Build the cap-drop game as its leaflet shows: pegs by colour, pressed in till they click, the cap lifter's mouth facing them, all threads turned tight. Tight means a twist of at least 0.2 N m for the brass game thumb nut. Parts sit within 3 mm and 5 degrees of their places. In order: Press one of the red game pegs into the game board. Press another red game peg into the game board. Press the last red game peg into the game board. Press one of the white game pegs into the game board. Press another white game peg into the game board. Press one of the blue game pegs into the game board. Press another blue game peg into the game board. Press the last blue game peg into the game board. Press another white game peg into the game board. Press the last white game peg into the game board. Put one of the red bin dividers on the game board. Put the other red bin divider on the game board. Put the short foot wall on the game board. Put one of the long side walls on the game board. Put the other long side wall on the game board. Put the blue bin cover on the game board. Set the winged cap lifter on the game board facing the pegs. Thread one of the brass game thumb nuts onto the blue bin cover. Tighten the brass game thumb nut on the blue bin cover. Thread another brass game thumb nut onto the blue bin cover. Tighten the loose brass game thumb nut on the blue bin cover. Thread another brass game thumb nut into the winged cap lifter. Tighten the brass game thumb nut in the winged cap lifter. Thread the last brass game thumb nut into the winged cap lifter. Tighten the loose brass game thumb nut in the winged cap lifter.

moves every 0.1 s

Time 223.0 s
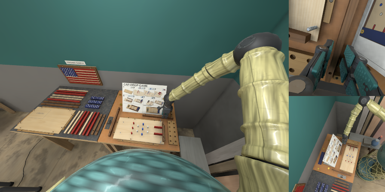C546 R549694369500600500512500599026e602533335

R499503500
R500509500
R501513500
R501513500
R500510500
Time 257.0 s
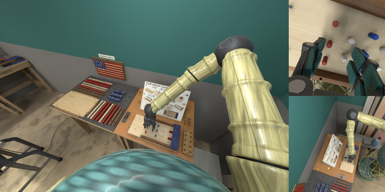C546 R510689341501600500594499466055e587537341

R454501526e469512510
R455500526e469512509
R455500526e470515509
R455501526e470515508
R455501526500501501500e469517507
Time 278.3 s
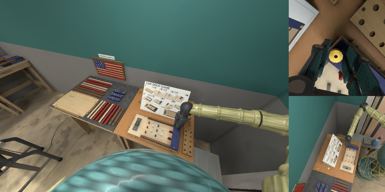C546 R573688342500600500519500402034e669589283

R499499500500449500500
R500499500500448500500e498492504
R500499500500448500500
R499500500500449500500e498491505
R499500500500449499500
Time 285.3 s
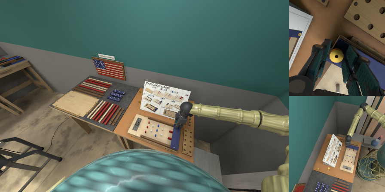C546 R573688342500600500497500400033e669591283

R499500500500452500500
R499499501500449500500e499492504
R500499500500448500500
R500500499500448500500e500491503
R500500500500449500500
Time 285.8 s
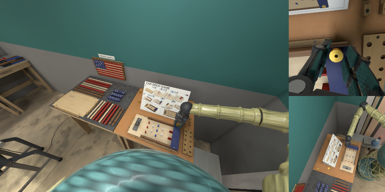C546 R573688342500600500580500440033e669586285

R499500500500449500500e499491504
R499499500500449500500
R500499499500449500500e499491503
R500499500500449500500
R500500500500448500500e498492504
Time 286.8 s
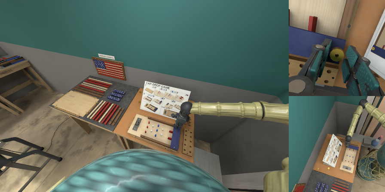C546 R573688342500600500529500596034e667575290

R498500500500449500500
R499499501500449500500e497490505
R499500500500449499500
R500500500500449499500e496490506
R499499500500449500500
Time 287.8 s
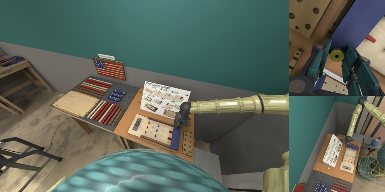C546 R573689343500600500400500495033e662565296

R499500500500449500500e495488506
R499500500500453500500e495491505
R500500499500472500500
R500499500
hold
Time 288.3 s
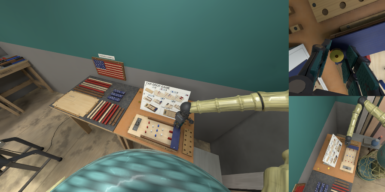C546 R573688343500600500417500444033e660560298

R499500500
hold
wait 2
R499500500
hold
hold
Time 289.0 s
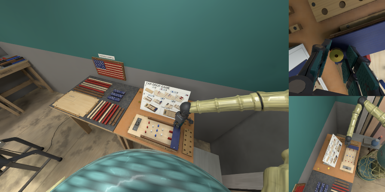C546 R572688343500600500417500444034e660560298

R500500500500500500467
R500499500
hold
hold
hold
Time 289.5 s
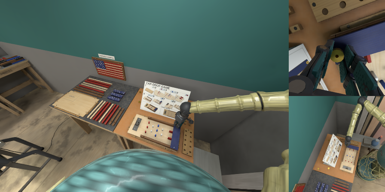C546 R573688343500600500417500444024e660560298

R499499500500513500500
R499499500500534500500e504508496
R499499500500547500500e506512494
R499499499500551500500e507512493
R499499499500552500500
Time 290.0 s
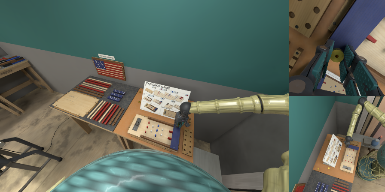C546 R573689343500600500400500503024e662565296

R499499500500551500500e504511495
R499499500500551500500
R500499499500551501500e505511493
R499499500500551501500e505513493
R499499499500552501500
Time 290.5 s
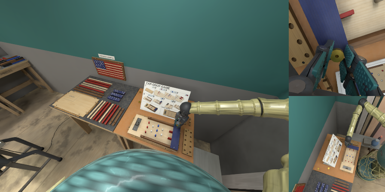C546 R573688343501600500453500588024e664570293

R500499499500552501500
R500499499500551500500e506512493
R500499499500551500500
R500499499500552500500
R500499499500552500500e504512493
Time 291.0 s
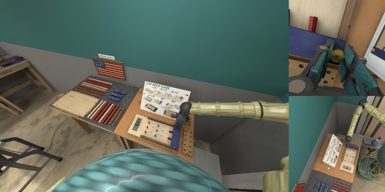C546 R573689342500600500545500589024e666575291

R500499499500551500500
R500499499500552500500e504512493
R500499500500551500500
R500499500500551500500e503511494
R500499500500551500500
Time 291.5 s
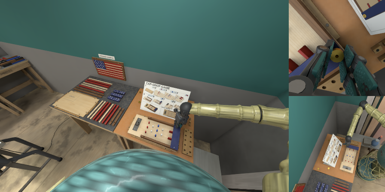C546 R573689342500600500599500514023e668582287

R500499499500552500500e503510494
R500499499500551500500
R500499499500551500500e502509495
R500499499500552500500
R500499499500552500500e503509494
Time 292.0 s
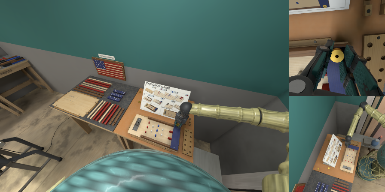C546 R573689342500600500575500433023e669587285

R500499499500551500500
R500499499500551500500e502511494
R500499499500551500500
R500499499500548500510e502507495
R500499499500530500500
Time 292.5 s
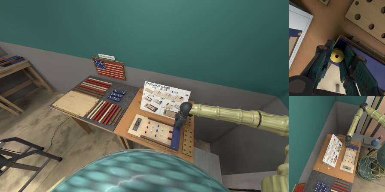C546 R573689342500600500484500401029e669592283

R500499499500511500500
R499499500
R499500501500496500500
R499500500500478500500e500498501
R499500499500459500500
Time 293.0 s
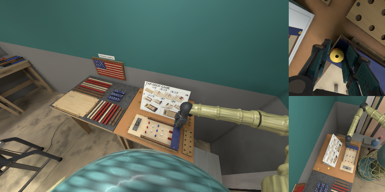C546 R572689342500600500502500400034e669591283

R499499499500451500500e499492504
R500499501500449500500
R500500500500448500500e499490504
R500499500500449500500e498492504
R499500499500449500500
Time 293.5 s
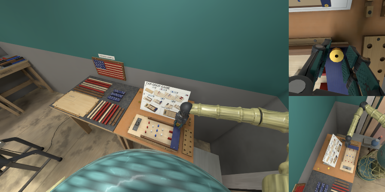C546 R573689342500600500583500444034e669587285

R499500500500449500500e497491506
R499499500500449500500
R500499500500448500500e498492504
R500499500500448500500
R500500500500449500500e498492504
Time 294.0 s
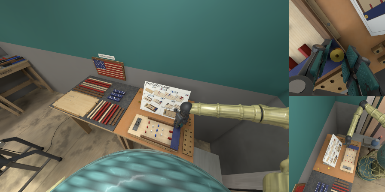C546 R573688342500600500593500536034e668581288

R500499501501449500500
R500500500500449500500e498491504
R499499500500449499500
R499500500500449500500e496491506
R499499501500448500500
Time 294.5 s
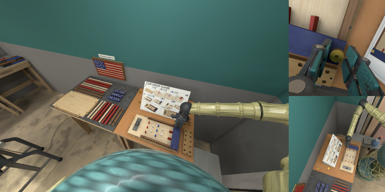C546 R573689343500600500524500597034e666576290

R500500500500449500500e498491504
R499500500500449500500
R499499500500449500500
R499499500500449500500e496491505
R499499500500449500500
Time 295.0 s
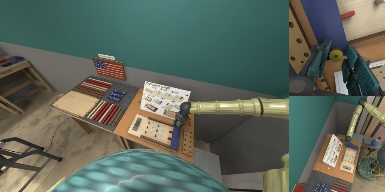C546 R573689343500600500442500581034e664570293

R500500500500449500500e497492504
R500499501500448500500
R499500499500448500500e495489506
R498499500500448500500
R499500500500449500500e496490505
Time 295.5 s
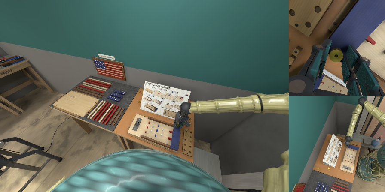C546 R572689343500600500401500488034e661564297

R500500500500449500500
R500500499500459500500e497493503
R499499500500479500500
R499499500500494500500
hold
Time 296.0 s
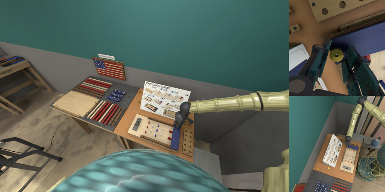C546 R572688343500600500417500444034e660561298

hold
R500500500500500500467
hold
hold
hold
R499499500500510500500
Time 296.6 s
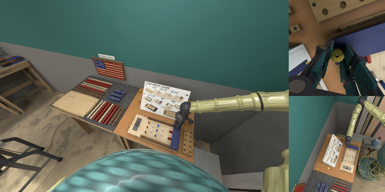C546 R573689343500600500417500444024e660561298

R499499500500530500500e503505497
R499499500500545500500e506510494
R499499500500550500500
R499499500500551500500e504511495
R499499500500552500500e506513493
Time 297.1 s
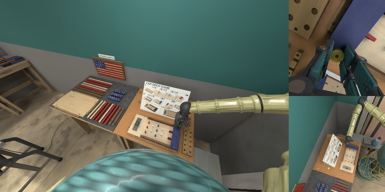C546 R573688343500600500401500517024e662565296

R500499499500552500500
R500499499500551500500e505510494
R500499500500552500500e504513494
R500499499500552500500e505512493
R500499499500552500500
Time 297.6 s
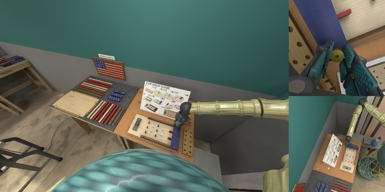C546 R573688343500600500458500591024e665571292

R500499499500551500500e505511494
R500499500500551500500
R500499500500552500500e504510494
R500499500500552500500
R500499499500551500500e504512493
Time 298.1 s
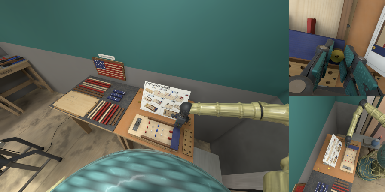C546 R573689343500600500551500586024e666577290

R500499499500551500500
R500499499500551500500e503511494
R500499499500551500500
R500499499500551500500e503510494
R500499499500552500500
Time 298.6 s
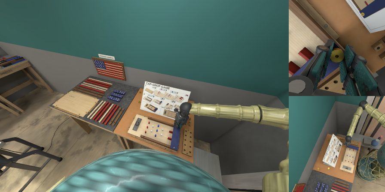C546 R573689342501600500600499508024e668583287

R500499499500552500500e502510495
R500499499500551500500
R500499499500551500500e503509494
R500500499500551500500
R500500499500552500500e502509495
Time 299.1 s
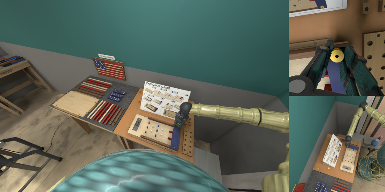C546 R573689342500600500571499429024e669587285

R500500499500551500500e503512493
R500500499501551500500
R500500500501549500510e501510495
R500500500500534500500
R500500500500514500500
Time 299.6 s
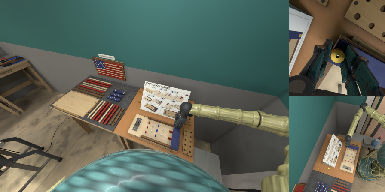C546 R573689343500600499483500401034e669592282

R499499499
R499499499501499500500
R499500499500483500500
R499500500500462500500e499492504
R499500500500451500500
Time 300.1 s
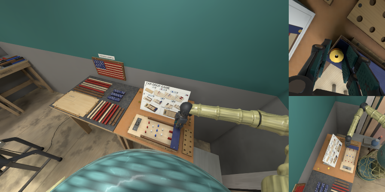C546 R572689343500600500507500400034e669591283

R500499500500449500500e499490504
R500499500500449500500e499493503
R500499500500449500500
R499500500500448500500e498492505
R499500500500448500500
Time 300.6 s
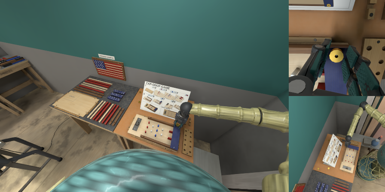C546 R573689343500600500586500449034e669586285

R499500499500449500500e498490505
R500499500500449500500e498492504
R500499500500449499500
R500500500500449499500e498491505
R499499500500449500500
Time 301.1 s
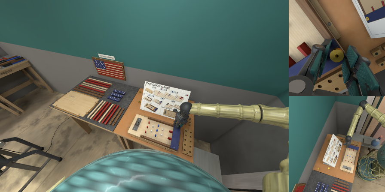C546 R573689343501600500591500542034e667581288

R500500499500449500500e498490504
R500499501500448500500
R499500500500449500500e497491505
R499499501500449500500
R499500500500449500500e496492505
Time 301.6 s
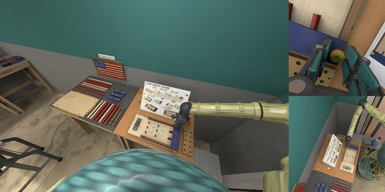C546 R573689343500600500518500598034e666575291

R499499500500449500500
R499499500500449500500e497489505
R500499500500448500500e496490505
R499500500500448500500
R499500500500449500500e495491506
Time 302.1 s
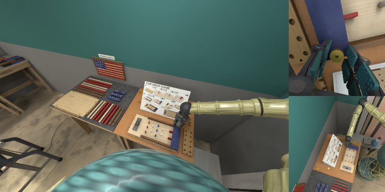C546 R573689343500600500429500571034e664569294

R499499501500449500500
R499500499500449500500e496490505
R499499500500449500500
R500500500500449500500e496488505
R500500500500449500500e494490506
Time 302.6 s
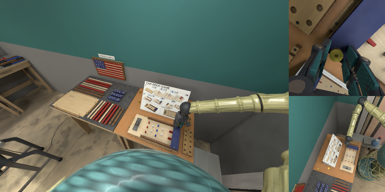C546 R573689343500600500401500483034e661563297

R499500500500455500500
R499500500500474500500
R499499500500492500500
hold
hold
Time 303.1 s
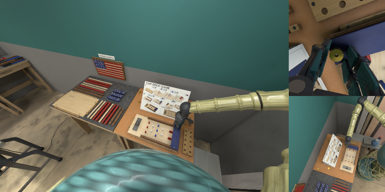C546 R572689343500600500417500444034e659560299

R500499500500500500466
R500499500e503503497
hold
hold
R500500499500507500500
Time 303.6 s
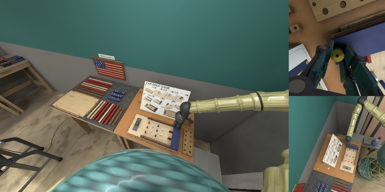C546 R573689343500600500417500444024e660561298

R500500499500527500500e504505496
R500500499500545500500e506509494
R500500499500552500500e507512493
R500500499500553499500e506513494
R500500499500554499500
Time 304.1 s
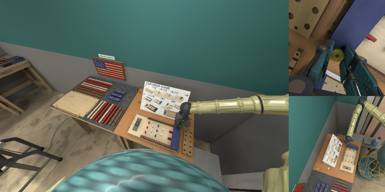C546 R573689343500600500401500515024e662566295

R500500499499554500500e505511494
R500500499499554500500e505512494
R500500499500553500500e504513494
R500500499500553500500
R500500499500553500500e503512495
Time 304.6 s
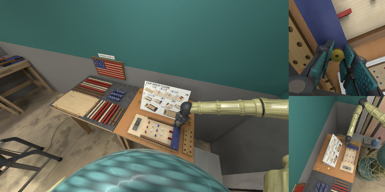C546 R573687343500600500459500591024e665570292

R500500499499554500500
R500500499499553500500
R500500500500553500500
R500500500500553500500
R500500500499552500500
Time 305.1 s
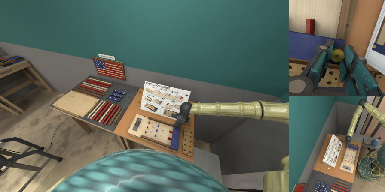C546 R573689342500600500554500584024e666575291

R500500500499553500500e506521490
R500500500500553500500
R500500500500553500500e505517491
R500500500500553500500
R500500500500553500500e503510494
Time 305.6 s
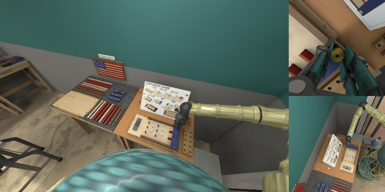C546 R573689343500600500600500501023e668583287

R501500499500553500500
R500500499500553500500e503510494
R500500499500554500500
R500500499500554500500e502512494
R500500499500551500500
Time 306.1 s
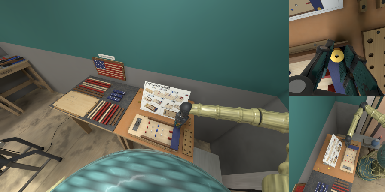C546 R573689342500600500557500418024e669588284

R500500499500533500500
R500500499500514500500
hold
hold
R500500500500515500500
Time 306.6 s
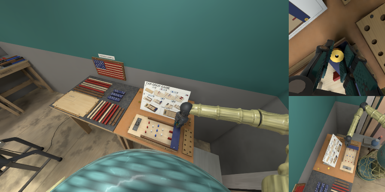C546 R573689343500600500531500405024e669589283

R500500500500526500500e501506497
R500500500500520500500
hold
hold
hold
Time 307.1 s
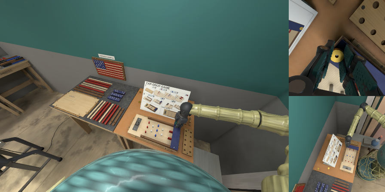C546 R573689343500600500505500400022e669591283

R500500500500500500514
hold
hold
R499499500
hold
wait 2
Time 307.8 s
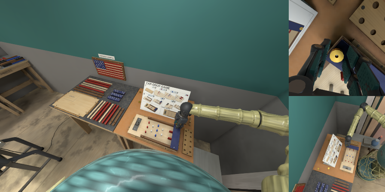C546 R573689343500600500505500400036e669591283

R500489500
R502481501500499500503
R515487506500494500500
R531500511499488500500e509494484
R543506517500484500500e511496479
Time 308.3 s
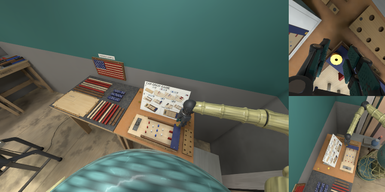C546 R580684345500600500514500401039e672587279

R548508519500481500500e510496480
R549508522500480499500e508496484
R546507526500481499500
R543506530500481500500
R540505535501481500500
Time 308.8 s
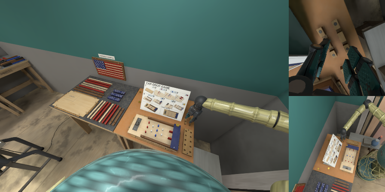C546 R605689358500600499548499412039e675585272

R534503540501481499500e494500513
R529501545501481499500e491502519
R523501548500481499500e487502526
R520500550500481499500e484502530
R516499552501480499500e482504531
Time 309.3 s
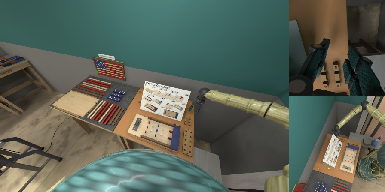C546 R620690382500600499576499434039e670585283

R513499553501480500500e479504534
R504499554501481500500e474506539
R494499552501481499500e471507540
R476500543501480499500e470506538
R461501533501481499500e471506533
